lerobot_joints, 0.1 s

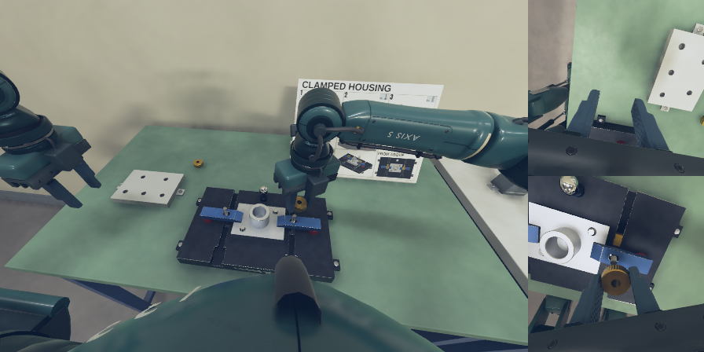R joints 89 24 -86 111 -90 93 -122, 375 -37 140, 0 1 -100, 49 -87 -1, 33. L joints 100 92 -89 123 96 -100 121, 319 401 183, -1 0 -100, 100 -2 -1, 42. Torso joints 421. Base. Head 7 46. Camera 110 10 490, 69 8 -72, 12 -99 0
{"right_j1.pos": 88.7, "right_j2.pos": 24.0, "right_j3.pos": -86.3, "right_j4.pos": 111.3, "right_j5.pos": -89.8, "right_j6.pos": 93.0, "right_j7.pos": -121.8, "right_grip.pos": 30, "left_j1.pos": 100.1, "left_j2.pos": 91.9, "left_j3.pos": -88.6, "left_j4.pos": 123.4, "left_j5.pos": 96.2, "left_j6.pos": -100.3, "left_j7.pos": 120.8, "left_grip.pos": 38, "t1.pos": 421.2, "forward.pos": 0.0, "left.pos": 0.0, "turn_left.pos": 0.0, "pan.pos": 6.7, "tilt.pos": 45.8}

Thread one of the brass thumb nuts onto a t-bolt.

{"right_j1.pos": 88.3, "right_j2.pos": 23.7, "right_j3.pos": -86.4, "right_j4.pos": 111.4, "right_j5.pos": -90.1, "right_j6.pos": 92.4, "right_j7.pos": -122.6, "right_grip.pos": 0, "left_j1.pos": 99.8, "left_j2.pos": 92.0, "left_j3.pos": -88.9, "left_j4.pos": 123.5, "left_j5.pos": 95.9, "left_j6.pos": -99.8, "left_j7.pos": 120.8, "left_grip.pos": 38, "t1.pos": 423.8, "forward.pos": -0.1, "left.pos": 0.1, "turn_left.pos": 0.0, "pan.pos": 6.9, "tilt.pos": 45.8}
